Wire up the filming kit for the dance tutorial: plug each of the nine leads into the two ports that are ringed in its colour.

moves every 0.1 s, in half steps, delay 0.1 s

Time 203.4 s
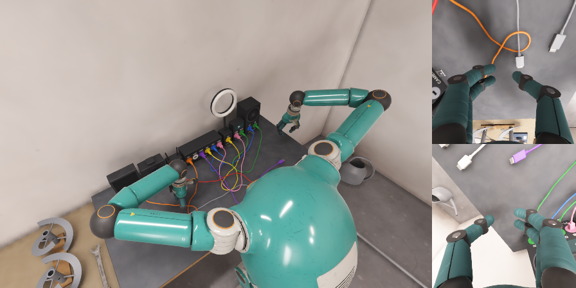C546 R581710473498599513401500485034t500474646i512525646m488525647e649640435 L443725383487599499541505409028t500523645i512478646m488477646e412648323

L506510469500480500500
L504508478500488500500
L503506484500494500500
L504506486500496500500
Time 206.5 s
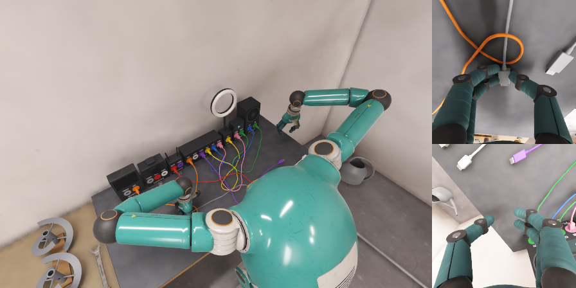C546 R581710473498599513401500485034t500474646i512525646m488525647e649640435 L446742375487599498557506418014t500516644i512485646m488485646e411655323

L480446504500514500500t500479490i500517493m500518492
L463440507498528499500
L442440510498546499500
L422448514500562500500
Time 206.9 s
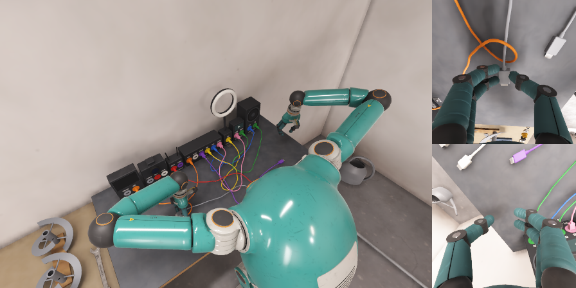C546 R581710473498599513401500485034t500474646i512525646m488525647e649639435 L442732376487599499548505413014t500517644i512485646m488485646e411649317

L413466516501572498500t500477489i500519492m500519491
L411484515501574498500t500478490i500518493m500519492
L413496516500576500500t500476489i500520492m500520491
L413500516500576500500t500477489i500519492
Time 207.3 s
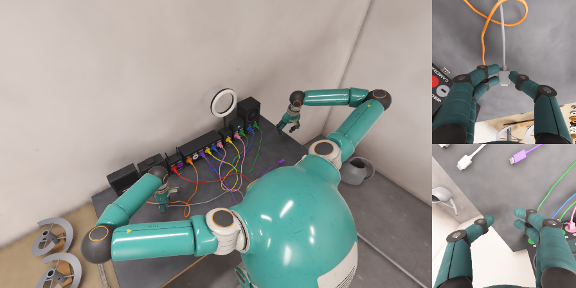C546 R581710473498599513401500485034t500474646i512525646m488525647e649639435 L424724379488599505501505400014t500517644i512485646m488485646e414645306

L411500515502578501500t500479490i500517493m500518492
L411502515502576501500e501500498
L406508517502574501500e497502516
L404512521502572501500
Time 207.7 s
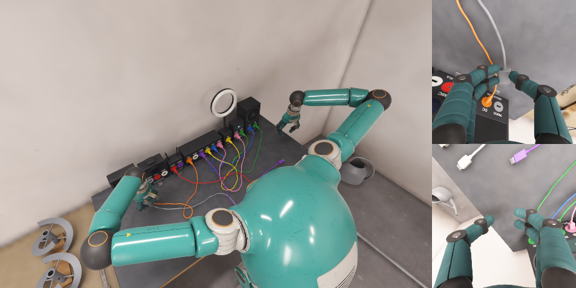C546 R581710473498599513401500485034t500474646i512525646m488525647e649640435 L404724382492599511447505415014t500517644i512485646m488485646e414646304

L415518522502558501500
L432522523500542500500
L454518522500524500500
L475512519501510503500
